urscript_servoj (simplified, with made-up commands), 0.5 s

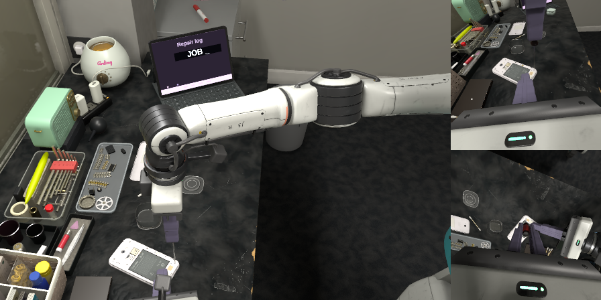R joints 84 -1 -68 31 -112 94 -160, 634 -76 129, 3 1 -100, -19 98 0, 17. L joints 56 5 -42 36 -91 58 -75, 654 -32 26, 22 -79 -58, -96 -26 0, 0. Torso joints 314. Camera 481 381 819, 8 -70 -71, -99 -11 0
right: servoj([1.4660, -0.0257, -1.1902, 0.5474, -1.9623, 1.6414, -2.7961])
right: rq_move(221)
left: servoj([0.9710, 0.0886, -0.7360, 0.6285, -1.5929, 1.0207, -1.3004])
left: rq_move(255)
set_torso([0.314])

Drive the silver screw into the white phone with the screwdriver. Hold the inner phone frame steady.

right: servoj([1.4648, -0.0329, -1.1921, 0.5266, -1.9631, 1.6325, -2.8077])
right: rq_move(254)
left: servoj([0.9719, 0.0860, -0.7388, 0.6191, -1.5965, 1.0207, -1.3012])
